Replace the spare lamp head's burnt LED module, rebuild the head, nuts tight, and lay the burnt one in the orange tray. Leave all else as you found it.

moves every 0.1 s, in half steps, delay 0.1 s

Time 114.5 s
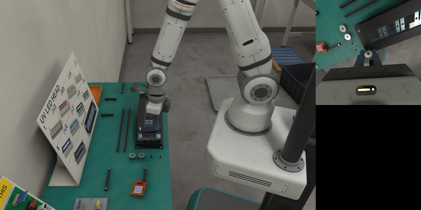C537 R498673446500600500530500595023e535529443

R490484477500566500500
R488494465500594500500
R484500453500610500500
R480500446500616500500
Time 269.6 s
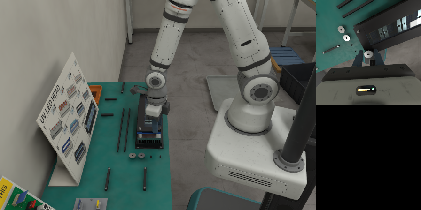C537 R498676446500600500531500595032e532531443

R500500500500604500500
R502500499500618500500
R502500499500622500500
R502500499500622500500
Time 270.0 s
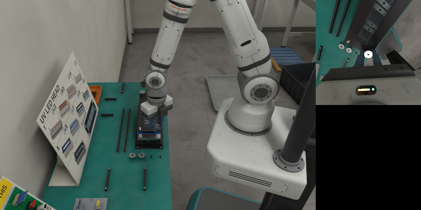C537 R498676446500600500580500561023e532531443

R500500500500622500500
R500500500500624500500
R500500500500624500500
R499500498502622499500
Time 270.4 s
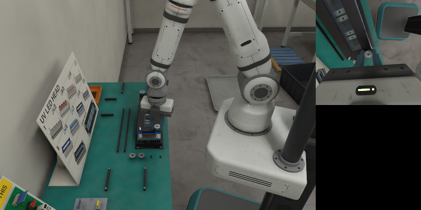C537 R498676446500600500594500465023e532531443

R499500498502622499500
R499500498500622500500
R497500500500624500500
R498500501500624500500
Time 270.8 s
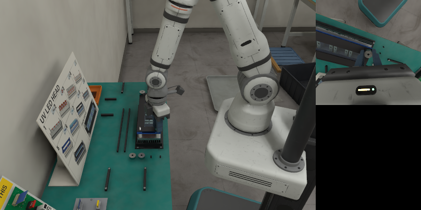C537 R498676446500600500542500409023e532531443

R498500501500622500500
R498500501500622500500
R498500501500622500500
R498500501500624500500
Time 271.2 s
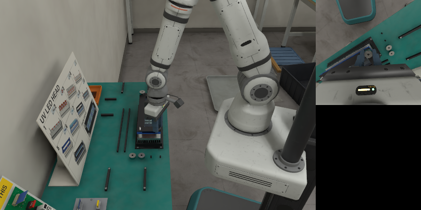C537 R498676446500600500455500411023e532531443

R498500501502624499500
R500500503502622499500
R500500503500622500500
R500500503502624499500
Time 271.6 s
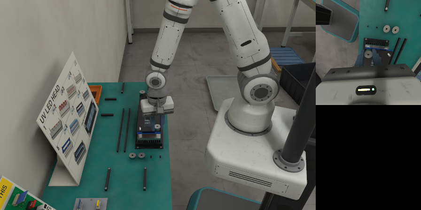C537 R498676446500600500400500491023e531531443

R500500503502620499500
R500500503502606499500
R501500502502586499500
R501500502500550500500
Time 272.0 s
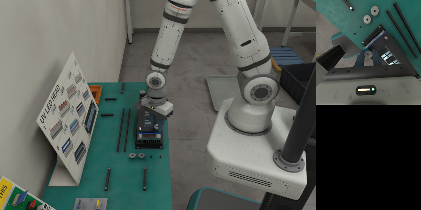C537 R498677446500600500427500569023e531531443

R501500502500518500500
hold
hold
R501500502500484500510
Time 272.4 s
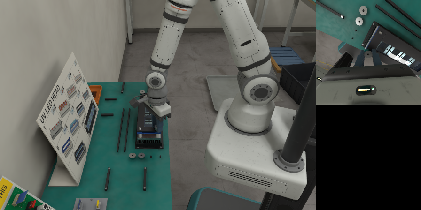C537 R498677446500600500445500583023e531531443

R501500502500460500509
R501500502500424500500
R501500502500394500500
R500500500500380500500
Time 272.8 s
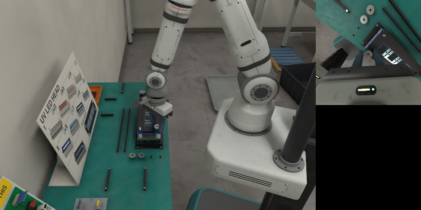C537 R498677446500600500423500564032e531531443

R500500500500378500500
R500500500500378500500
R500500500500378500500
R500500500500378500500
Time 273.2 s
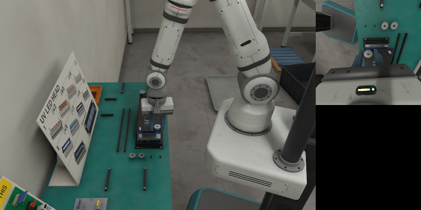C537 R498677446500600500402500481032e531532443

R500498500500378500500
R500498500500378500500
R500500500500376500500
R500500500500376500500
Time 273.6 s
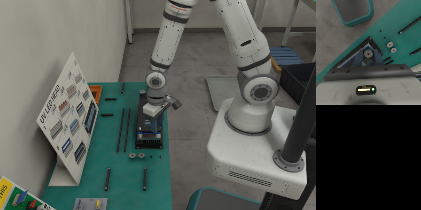C537 R498676446500600500444500417032e532531443

R500500500500378500500
R502500499500378500500
R502500499500378500500
R500500500500378500500
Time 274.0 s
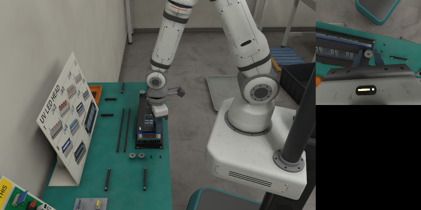C537 R498677446500600500540500408032e531531443

R500500500500378500500
R500500500500376500500
R500500500500376500500
R500498500500378500500
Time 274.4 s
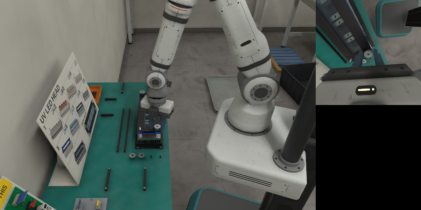C537 R498677446500600500597500474032e531532443

R500498500500378500500
R500500500500378500500
R500500500500380500500
R500500500500394500500
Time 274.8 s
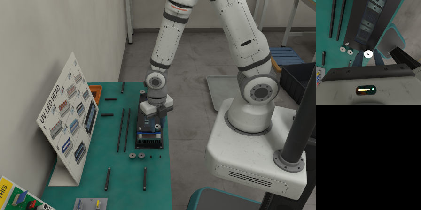C537 R498676446500600500587500550032e531531443

R500500500500414500500
R500500500500450500500
R500500500500482500500
hold
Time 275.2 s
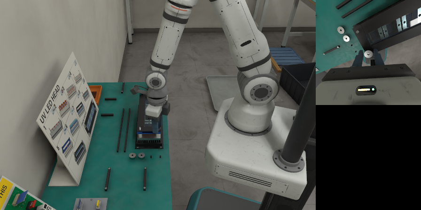C537 R498677446500600500532500595032e531532443

hold
R500500500500516500468
R500498500500538500500
R500498500500570500500
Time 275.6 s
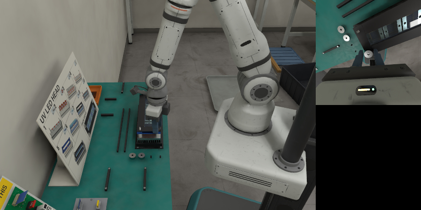C537 R498677446500600500534500594032e531532443

R500500500500594500500
R500500500500606500500
R500500500500610500500
R500500500500612500500
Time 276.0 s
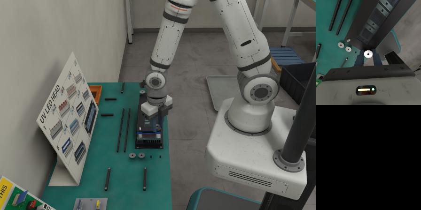C537 R498676446500600500582500557024e531531443

R500500500500612500500
R500500500500610500500
R500500500500610500500
R500500500500610500500
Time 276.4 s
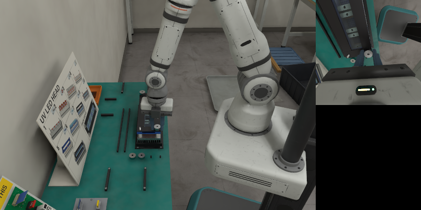C537 R498677446500600500598500479024e531531443

R500500500500610500500
R500500500502610499500
R500500500502612499500
R500500500500612500500
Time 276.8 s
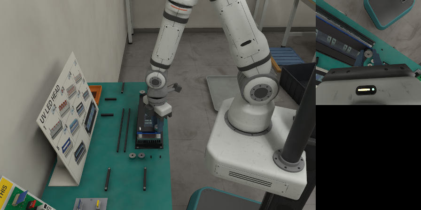C537 R498677446500600500561500421024e531531443

R500500500500610500500
R500500500500610500500
R500500500500610500500
R500500500500610500500
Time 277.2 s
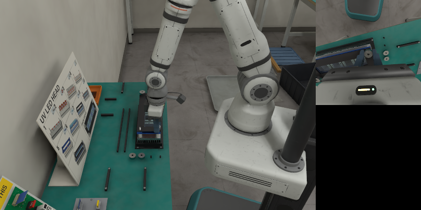C537 R498677446500600500474500403024e531531443

R500500500502612499500
R500500500502612499500
R500500500500610500500
R500500500500610500500
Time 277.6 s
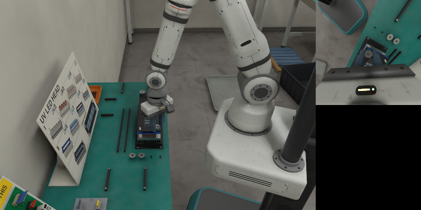C537 R498677446500600500412500452024e531531443

R500500500502608499500
R501500502502604499500
R501500502500598500500
R501500502500588500500
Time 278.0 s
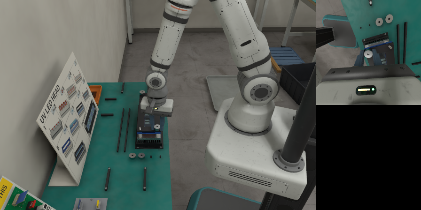C537 R498677446500600500404500528024e531531443

R501500502500578500500
R501500502500564500500
R501500502500550500500
R501500502500528500500
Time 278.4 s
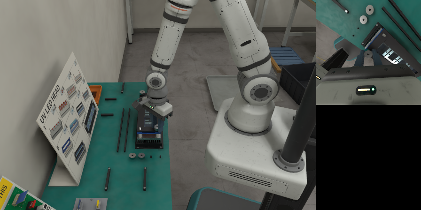C537 R498677446500600500431500572024e531531443

hold
hold
R500500500500502500514
R500498500
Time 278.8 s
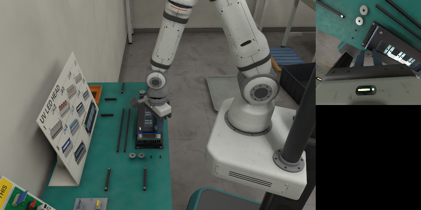C537 R498677446499600500444500583024e531531443

hold
R500494500
R500486500
R501478502500498500500
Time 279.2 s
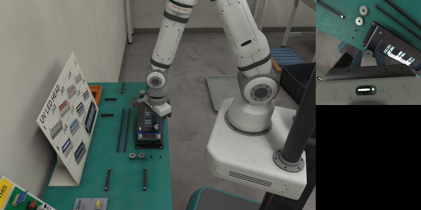C537 R498676446499600500444500583038e532531443

R500474500500486500500
R499474498500470500500
R492484491500442500500
R484494482500418500500
